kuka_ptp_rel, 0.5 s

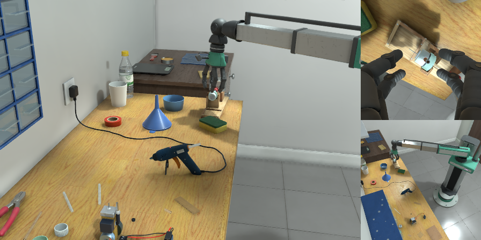R joints 64 187 221 7 -90 27, 460 -787 107, 11 6 -99, -2 -100 -6, 54, tips 18 -35 147, 18 35 146, -18 34 146, -18 -35 147. Torso joints 781. Camera 1182 676 644, -34 -86 -39, -93 36 1

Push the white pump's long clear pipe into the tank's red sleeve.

PTP_REL {A1 -0.66, A2 1.0, A3 0.5, A4 -3.79, A5 0.48, A6 20.40}
GRIP(54.1)
